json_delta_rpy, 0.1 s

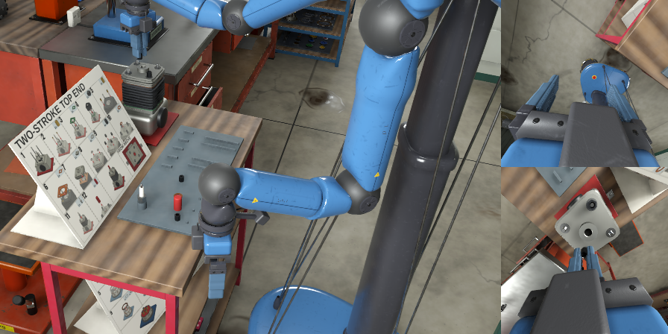R 650 -424 1039, -1 0 -100, 64 77 0, 12. L 348 347 940, 0 0 -100, 17 -99 0, 94. Base. Camera 309 1145 1775, -1 -81 -58, -100 -4 8

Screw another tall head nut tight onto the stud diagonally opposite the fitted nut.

{"right": {"position": {"x": 2.2, "y": -2.2, "z": -1.0}, "rotation": {"roll": 0.1, "pitch": -0.2, "yaw": 1.2}, "grip": 0.00}}
